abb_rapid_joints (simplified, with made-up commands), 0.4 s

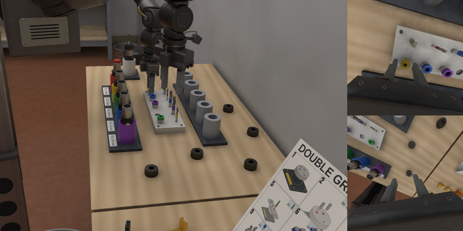R joints 111 30 -125 136 -60 -3 -20, 381 -226 262, 0 0 -100, 49 -87 0, 43. L joints 80 24 -120 92 -56 -11 -34, 484 207 59, 0 0 -100, -20 -98 0, 39. Torso joints 931. Base. Camera -64 -1193 738, 38 80 -47, 92 -40 6
T_ROB_R: MoveAbsJ [111.3,30.3,-124.9,136.1,-60.5,-3.3,-19.9], v10, fine, tool0;
T_ROB_R: g_MoveTo 43.0;
T_ROB_L: MoveAbsJ [79.8,23.6,-120.3,92.2,-56.1,-10.6,-33.5], v10, fine, tool0;
T_ROB_L: g_MoveTo 39.4;
Set_torso [930.8];
Set_base [0.0,0.0,0.0];

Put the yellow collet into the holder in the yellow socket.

T_ROB_L: MoveAbsJ [79.5,23.4,-120.3,91.9,-55.9,-10.6,-33.7], v10, fine, tool0;
T_ROB_L: g_MoveTo 0.3;
